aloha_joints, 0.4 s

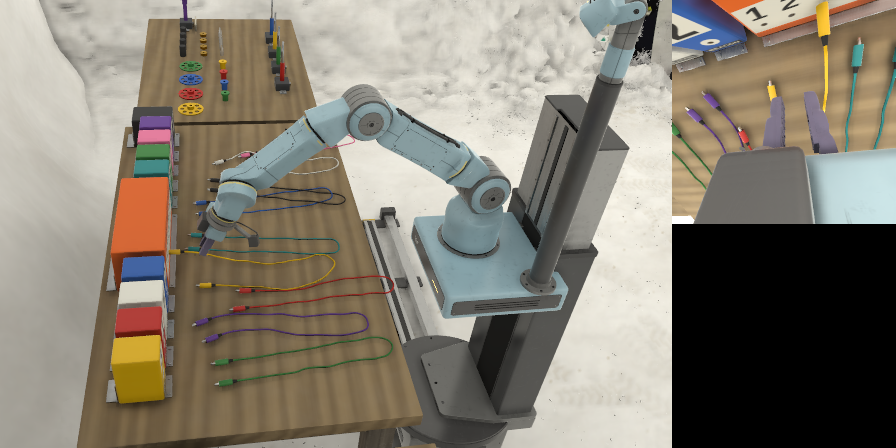R joints -7 50 -2 79 -12 30 3, 752 56 96, 43 -1 -90, -4 -100 0, 21. Torso joints 539. Base. Camera 719 1279 1138, -18 -77 -62, -98 17 7
[-0.115, 0.870, -0.033, 1.378, -0.201, 0.525, 0.058, 0.29, 0.539, 0.000, 0.000, 0.000]

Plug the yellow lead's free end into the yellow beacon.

[-0.248, 0.797, -0.106, 1.546, -0.181, 0.435, 0.200, 0.29, 0.539, 0.000, 0.000, 0.000]
